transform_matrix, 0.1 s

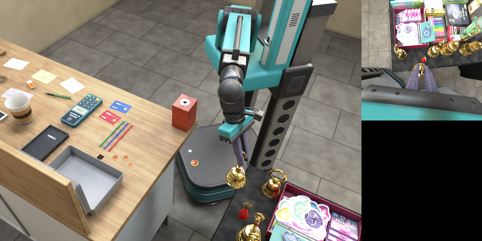R 249 581 270, -19 32 -93, 86 51 0, 15. Camera 658 1141 1144, -21 -66 -73, -96 27 3
matrix: -0.473 0.859 -0.194 0.249 0.797 0.512 0.321 0.581 0.375 -0.003 -0.927 0.270; gripper: 0.015

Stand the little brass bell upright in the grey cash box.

matrix: -0.365 0.919 -0.151 0.297 0.852 0.395 0.343 0.561 0.375 -0.003 -0.927 0.290; gripper: 0.000
